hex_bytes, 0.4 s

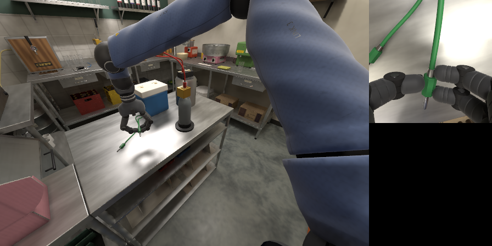R -230 417 487, 5 100 1, 90 -5 43, 9, tips 0 -18 158, 15 13 160, -15 13 160. Base. Camera 1343, 0 60 80, 100 0 0

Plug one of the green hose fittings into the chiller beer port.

7BEAC240E79ABD29D9FFF80080F7F68007E58008007FE801800801804
